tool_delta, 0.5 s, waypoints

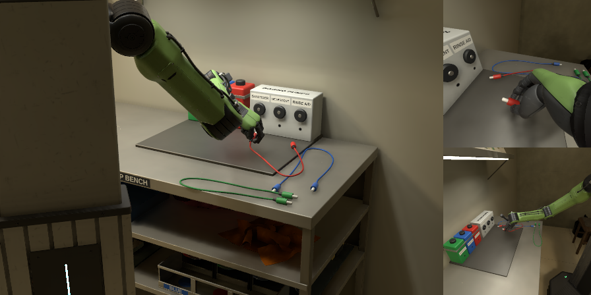R 94 593 1693, 18 88 43, 82 11 -56, 11, tips 15 34 124, 25 59 126, 6 60 125, -10 43 55. Base. Camera 654, 0 35 94, 100 0 0

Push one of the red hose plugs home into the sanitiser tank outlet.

R500500498500500500489t503520492i497488496m500490496r500499501 B536501537
